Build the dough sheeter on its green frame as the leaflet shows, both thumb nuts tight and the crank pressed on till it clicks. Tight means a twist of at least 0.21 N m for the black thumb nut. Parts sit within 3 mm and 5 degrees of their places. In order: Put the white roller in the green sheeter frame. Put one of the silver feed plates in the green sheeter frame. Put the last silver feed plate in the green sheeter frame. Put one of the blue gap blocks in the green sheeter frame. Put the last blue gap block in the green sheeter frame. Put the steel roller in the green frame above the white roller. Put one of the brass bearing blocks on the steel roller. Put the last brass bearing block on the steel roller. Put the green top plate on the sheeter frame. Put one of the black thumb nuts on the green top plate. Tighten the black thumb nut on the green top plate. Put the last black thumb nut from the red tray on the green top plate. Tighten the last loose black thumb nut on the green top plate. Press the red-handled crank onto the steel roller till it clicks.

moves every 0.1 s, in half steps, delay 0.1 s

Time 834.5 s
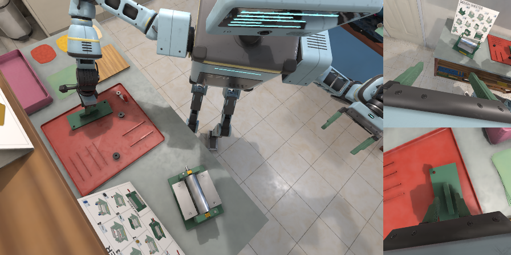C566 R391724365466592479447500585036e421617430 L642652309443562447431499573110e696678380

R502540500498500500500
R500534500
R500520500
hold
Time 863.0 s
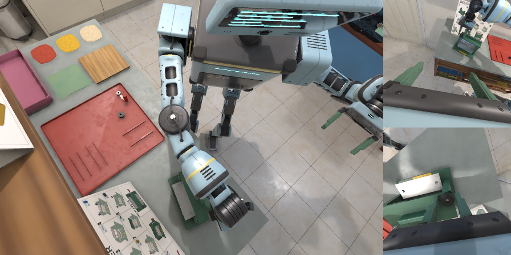C566 R541703251500600499556499417039e501649318 L642652309443562447431499573110e696678380

R500500500500388502500
R500500500502388500500
R500500500502390500500
R500500500500398500500
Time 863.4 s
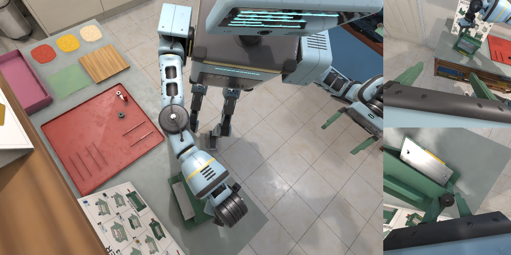C566 R541703251500600499599500486039e501648318 L642652309443562447431499573110e696678380

R500500500500434500500
R500500500500476500500
hold
R500500500500500500461
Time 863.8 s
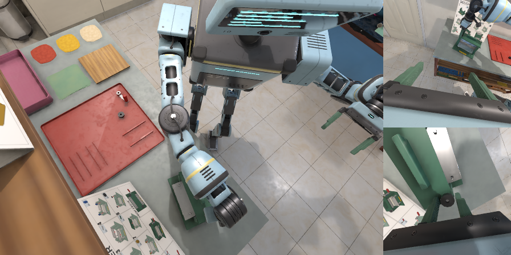C566 R541703251500600499597500526039e501648318 L642652309443562447431499573110e696678380

hold
hold
hold
hold
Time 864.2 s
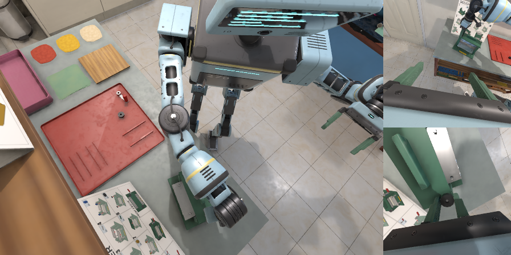C566 R541703251500600499597500526031e501648318 L642652309443562447431499573110e696678380

hold
R500500500500548500500e502508502
R500500500500594500500
R498500500500610500500
R498500500500612500500
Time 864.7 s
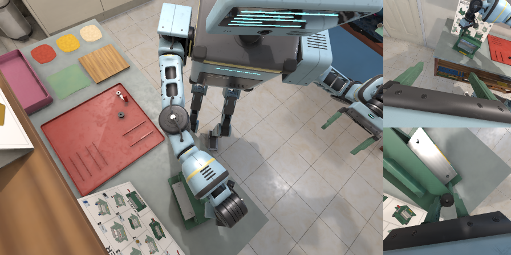C566 R541703251500600499596500472031e502649318 L642652309443562447431499573110e696678380

R498500500500612500500
R498500500500612500500
R498500500500612500500
R498500500500612500500
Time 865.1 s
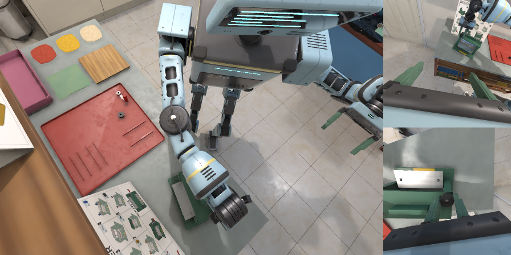C566 R541703251500600499543499410031e502649318 L642652309443562447431499573110e696678380

R498500500500610500500
R498500500500612500500
R498500500500612500500
R498500500500612500500
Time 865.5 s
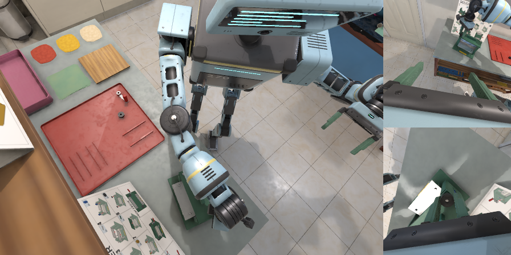C566 R541703251500600500472499404031e503650318 L642652309443562447431499573110e696678380

R498500500500612500500
R498500500500612500500
R498500500500612500500
R498500500500610500500
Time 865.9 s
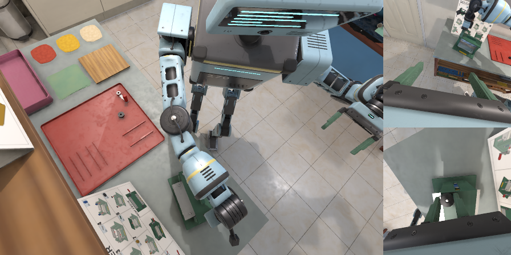C566 R541703251500600500410500457031e503650319 L642652309443562447431499573110e696678380

R498500500500612500500
R498500500500612500500
R498500500500612500500
R498500500500612500500
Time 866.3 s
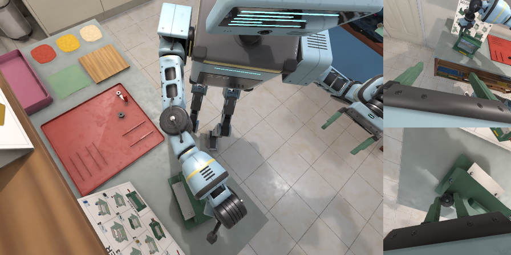C566 R541703251501600500407501538031e503651319 L642652309443562447431499573110e696678380

R500500500500612500500e498512502
R500500500500612500500
R500500500500612500500
R500500500500612500500
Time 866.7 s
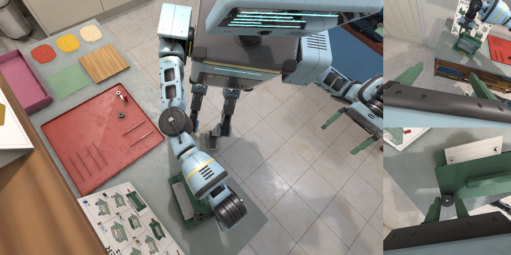C566 R541703251501600499476501597031e502653319 L642652309443562447431499573110e696678380

R500500500500612500500
R500498500500602500500
R500498500500564500500
R500498500500524500515
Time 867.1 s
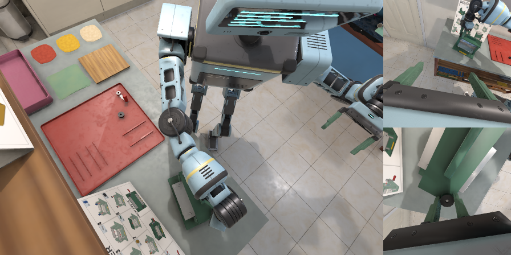C566 R541703252500600499544501590031e502654319 L642652309443562447431499573110e696678380

R500498500500504500508
hold
hold
R500502500500492500500
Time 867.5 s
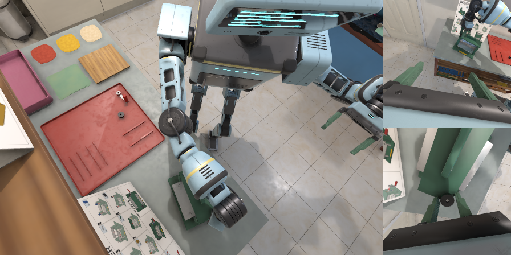C566 R541703251500600499546501589039e502653319 L642652309443562447431499573110e696678380

R500502500500454500500
R500500500500412500500
R500500500500392500500
R500500500500388500500
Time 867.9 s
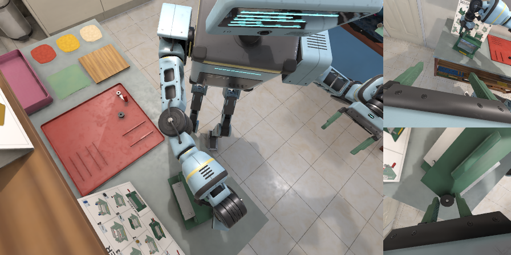C566 R541703252501600499493501600039e502653319 L642652309443562447431499573110e696678380

R500500500500388500500
R500500500500388500500
R500500500500390500500
R500500500500390500500
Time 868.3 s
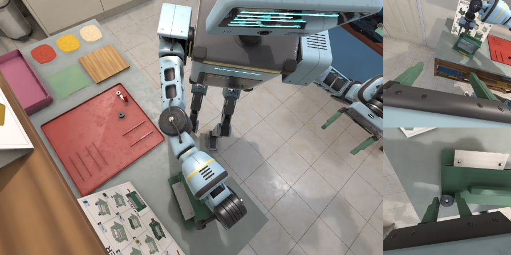C566 R541703251501600500421501561039e502651319 L642652309443562447431499573110e696678380

R500500500500388500500
R500500500500388500500
R500500500500388500500
R500500500498388500500
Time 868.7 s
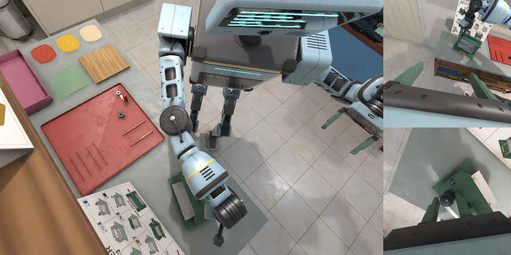C566 R541703251500600500400500493039e503651318 L642652309443562447431499573110e696678380

R500500500500388500500
R500500500500390500500
R500500500500390500500
R500500500500388500500
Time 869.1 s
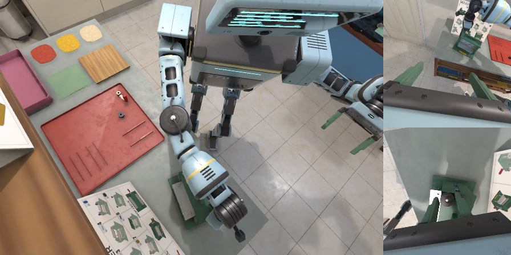C566 R541703251500600499447499415039e502650318 L642652309443562447431499573110e696678380

R500500500500388500500
R500500500500388500500
R498500500500388500500
R498500500500390500500
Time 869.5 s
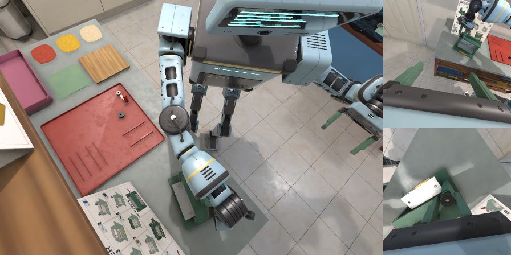C566 R541703251500600499518499402039e502649318 L642652309443562447431499573110e696678380

R500500500500388500500
R502500500500388500500
R502500500500388502500
R500500500500390502500
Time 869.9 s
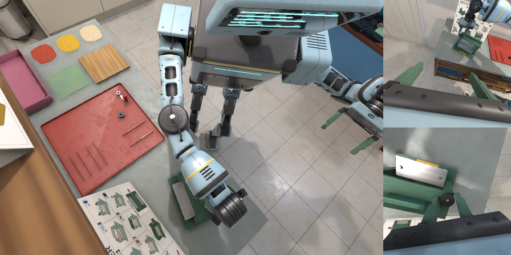C566 R541703251500600498585499448039e501649318 L642652309443562447431499573110e696678380

R500500500500388500500
R500500500500396500500
R500500500500436500500
R500500500500478500500
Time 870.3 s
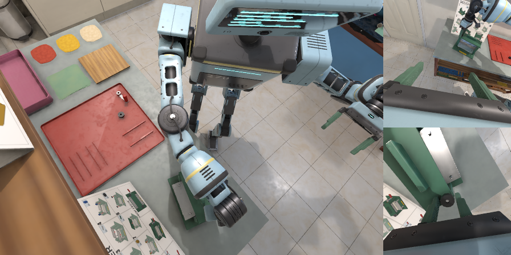C566 R541703251500600498598500522039e501648318 L642652309443562447431499573110e696678380

hold
R500500500500500500461
hold
hold
